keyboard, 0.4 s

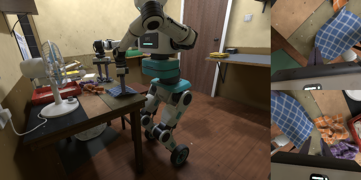R -263 290 986, 1 100 0, -99 1 15, 40. L -98 330 791, 0 100 0, 0 0 100, 2. Base. Camera 1134, -2 38 93, 100 6 0

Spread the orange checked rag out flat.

R> d5 s13 e3 L> d12 s15
